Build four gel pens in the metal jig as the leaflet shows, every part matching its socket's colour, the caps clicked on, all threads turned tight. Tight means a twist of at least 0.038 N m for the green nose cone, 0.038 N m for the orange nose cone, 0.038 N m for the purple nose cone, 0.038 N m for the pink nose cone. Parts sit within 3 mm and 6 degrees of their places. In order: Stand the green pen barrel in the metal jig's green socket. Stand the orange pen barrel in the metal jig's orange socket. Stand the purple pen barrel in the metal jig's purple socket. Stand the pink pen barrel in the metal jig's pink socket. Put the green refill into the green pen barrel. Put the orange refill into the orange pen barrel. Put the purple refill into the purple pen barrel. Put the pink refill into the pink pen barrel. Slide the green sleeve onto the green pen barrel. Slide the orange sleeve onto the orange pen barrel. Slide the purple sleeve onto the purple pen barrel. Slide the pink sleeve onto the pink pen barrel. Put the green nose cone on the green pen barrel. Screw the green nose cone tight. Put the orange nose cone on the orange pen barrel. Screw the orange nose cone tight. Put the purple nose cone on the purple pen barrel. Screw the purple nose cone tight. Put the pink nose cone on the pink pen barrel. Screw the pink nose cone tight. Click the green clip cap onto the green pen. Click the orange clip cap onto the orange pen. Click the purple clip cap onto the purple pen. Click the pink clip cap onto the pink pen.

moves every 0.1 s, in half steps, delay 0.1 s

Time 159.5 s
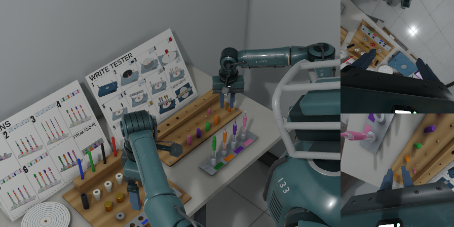C541 R540798592500600500401500488024e611730573 L474733443500600500473499404110e498689372

R515540558501396498500
R515540556501430498500
R515536550500466500500
R509522529
hold
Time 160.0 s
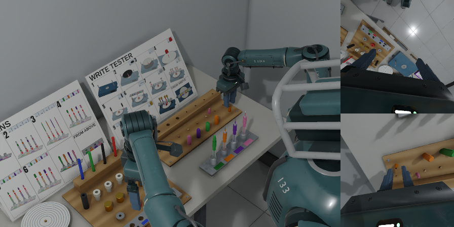C541 R544808607501600499428500431024e608732573 L473733443500600499473499404110e498689372

R500500500
hold
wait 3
R500516500
R499530502
R499534502
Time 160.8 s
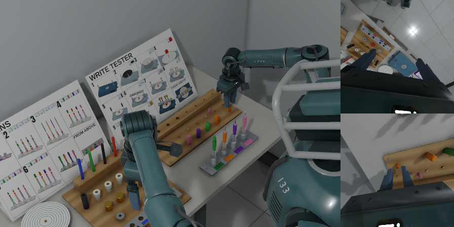C541 R545810607500600500428500431024e607733573 L474733443500600499473499404110e498689373

R498530499
R501518498
R500506500
hold
R500500500500500500483
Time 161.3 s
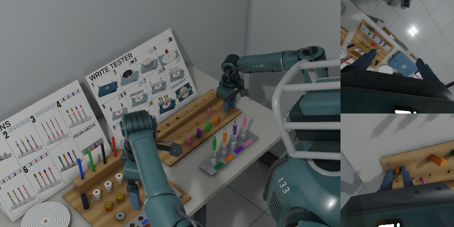C541 R544816607500600500428500431024e606734574 L474733443500600499473499404110e498689373

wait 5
R500500500500500500496
hold
hold
hold
hold
R500486500
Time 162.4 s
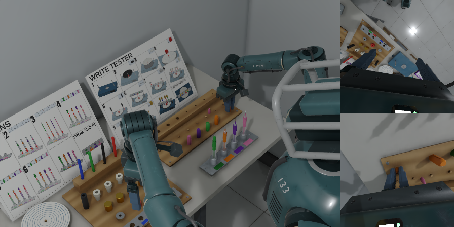C541 R544816607500600500428500431010e606734574 L473733443500600499473499404110e498689373

R500468497
R498444485500508500500
R495426466500514500500
R492422445500518500500
R490428433500520500500
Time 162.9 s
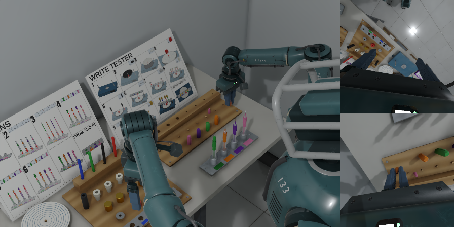C541 R543802602500600500423500436010e609732573 L473733443500600499473499404110e498689373

R488438423498520499500
R487444417498520499500
R486450413498520499500
R484454412500518500500
R484458409500518500500
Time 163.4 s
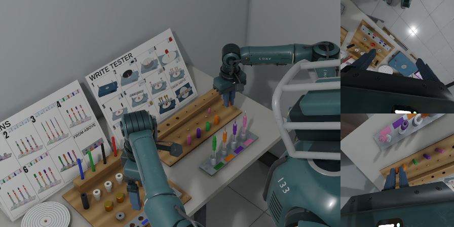C541 R540787580501600500413501451010e614729572 L474733443500600499473499404110e498689373

R485462407497520500500
R484470406497520500500
R484478406500518500500
R485492420500512500500
R489506440
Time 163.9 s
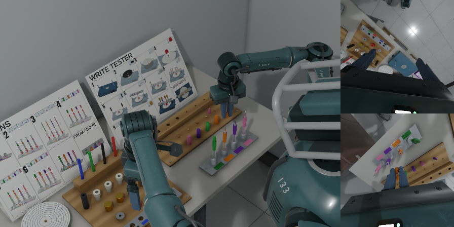C541 R535778555501600500406501466010e608730573 L473733443500600499473499404110e498689373

R493518465497502500500
R498528487
R500528500
R502524501
R499516502
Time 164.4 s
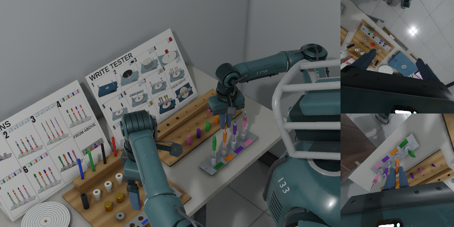C541 R534784549501600499405500468010e604732574 L474733443500600499473499404110e498689373

R500510500
R500506500
R500502500
hold
hold
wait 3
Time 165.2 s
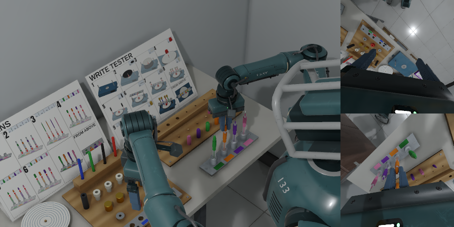C541 R534786549501600499405500468010e605732574 L473733443500600499473499404110e498689373

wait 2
R498500499500474500500
R498500499500450500500
R500502500500462500500
R500502500
R500504500
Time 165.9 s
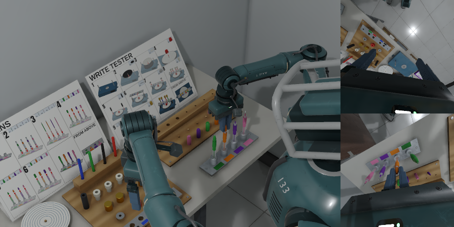C541 R534786549501600499416500446010e604732574 L473733443500600499473499404110e498689373

R500506500
R500508500
R500510500
hold
hold
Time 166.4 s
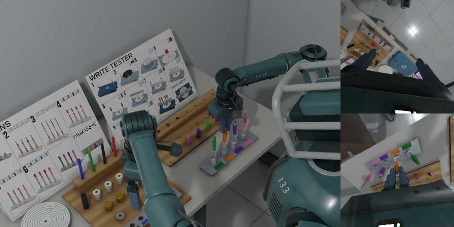C541 R534788549501600499416500446010e604733574 L474733443500600499473499404110e498689373

R500502500500546500500
R502502501500592500500
R503502500500610500500
R503502500502614501500
R503502500502614501500
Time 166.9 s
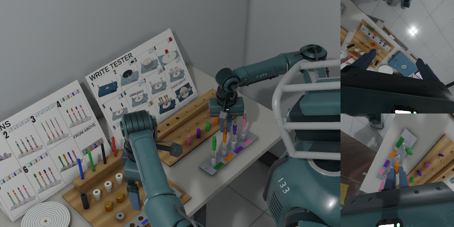C541 R534788549501600499400501508010e605733574 L474733443500600499473499404110e498689373

R503502500500614500500
R501502498500612500500
R501502498500614500500
R501502498500614500500
R501502498500614500500
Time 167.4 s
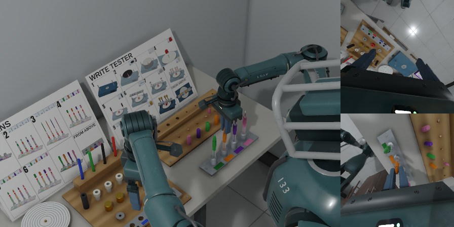C541 R535788548501600499458501591010e605733574 L473733443500600499473499404110e498689373

R501502498502612501500
R500502497502612501500
R498502499500612500500
R498502499500612500500
R498502499500614500500
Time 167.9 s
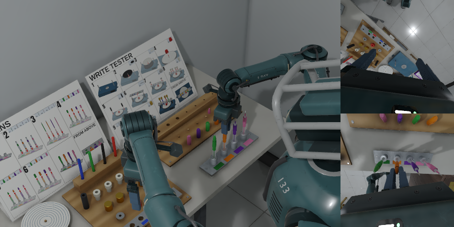C541 R535788548500600499558500581010e605733574 L474733443500600499473499404110e498689373

R498502499500614500500e497496503
R498502499500614500500
R497502500500612500500
R497502500498614499500
R499502502498612499500
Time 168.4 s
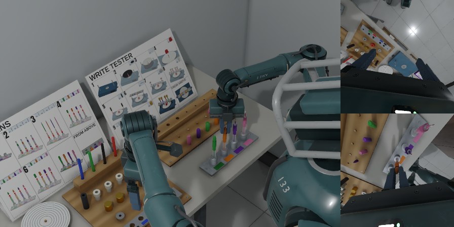C541 R534788548500600500599500490010e604733574 L474733443500600499473499404110e498689372

R499502502500612500500
R499502502500606500500
R500502500500568500500
R500502500
hold
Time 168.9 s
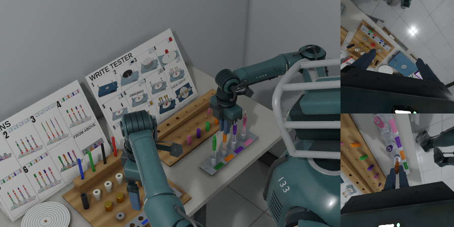C541 R534788548500600500560500420010e604733574 L474733443500600499473499404110e498689372

hold
R500502500500500500510
R500502500500500500504
hold
hold
R500500500500474500500
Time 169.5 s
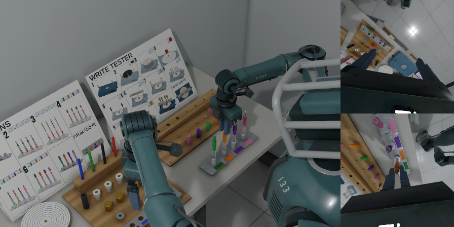C541 R534788548500600500560499420014e604733574 L473733443500600499473499404110e498689372

R502500501500430500500
R502498501500400500500
R502498501500392500500
R502500501500390500500
R500500500500388500500
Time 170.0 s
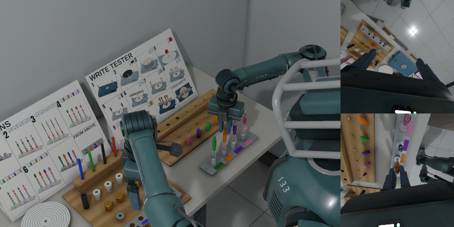C541 R534788548500600499596500472014e604733574 L474733443500600499473499404110e498689372

R500500500500388500500
R502500501501388498500
R502500501501388498500
R500500500500388500500
R500500500500390500500
